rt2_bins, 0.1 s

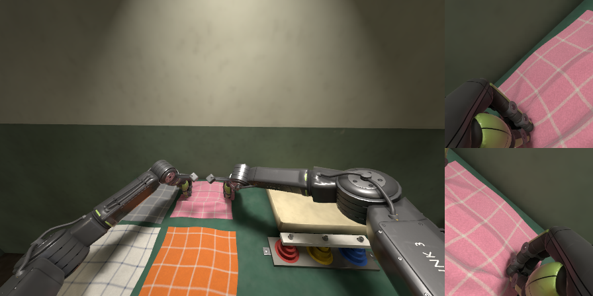R 620 0 817, 0 7 -100, 99 15 1, 0, tips 18 49 120, 24 55 125, 7 48 122, -10 43 56, -22 42 51. L 629 184 817, 0 -3 -100, -99 17 0, 0, tips 14 -41 125, 24 -49 125, 7 -57 125, -10 -40 66, -21 -39 59. Base. Camera 116 5 1306, 90 3 -44, 4 -100 0

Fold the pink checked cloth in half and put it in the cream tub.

0 127 129 130 128 128 128 255 128 128 128 128 128 128 128 128 128 128 128 128 128 128 128 128 128 130 128 128 128 172 127 127 129 128 128 128 128 128 128 128 128 128 128 128 128 128 128 128
